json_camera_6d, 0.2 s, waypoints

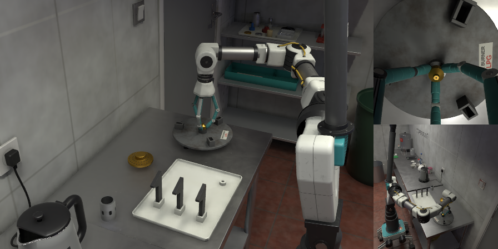R 66 5 1677, -2 87 49, 62 40 -68, 19, tips 0 -15 199, 14 8 199, -14 8 200. Base. Camera 897, 2 -87 -50
{"arm": {"position": [0.066, 0.005, 1.677], "rotation": [0.783, -0.294, 0.548, 0.621, 0.397, -0.675], "gripper": 0.019, "thumb": [0.000, -0.015, 0.199], "index": [0.014, 0.008, 0.199], "middle": [-0.014, 0.008, 0.200]}, "base": [0.000, 0.000, 0.000]}

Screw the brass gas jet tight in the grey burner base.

{"arm": {"position": [0.066, 0.005, 1.676], "rotation": [0.997, -0.016, 0.069, 0.068, 0.493, -0.867], "gripper": 0.004, "thumb": [0.000, 0.002, 0.193], "index": [-0.010, -0.003, 0.189], "middle": [0.009, -0.006, 0.190]}, "base": [0.000, 0.000, 0.000]}
